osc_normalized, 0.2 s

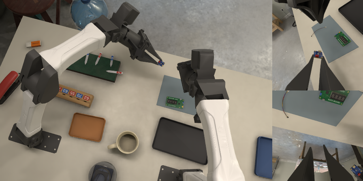R 392 -216 149, 49 11 -86, -47 87 -16, 24. L 436 -83 167, -4 -83 -55, -71 42 -57, 17. Camera 115 -81 943, 24 5 -97, 27 -96 1

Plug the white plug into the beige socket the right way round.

[0.002, -0.117, -0.052, 0.061, 0.165, -0.290, 0.49, 0.000, 0.000, 0.000, 0.000, 0.000, 0.000, 0.82]
